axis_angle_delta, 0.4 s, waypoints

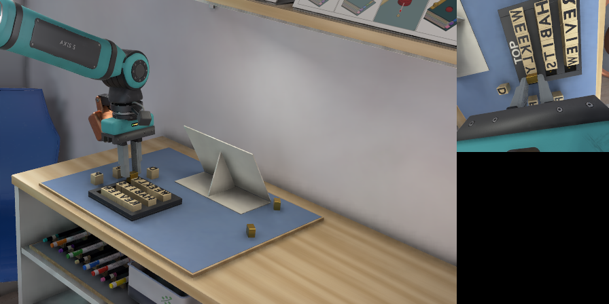R 626 -5 830, -1 -14 -99, -100 3 0, 21. Camera -392 -1174 1490, 70 61 -36, 68 -73 7

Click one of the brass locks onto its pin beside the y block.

position: 0.0 0.0 -1.1; gripper: 0.0
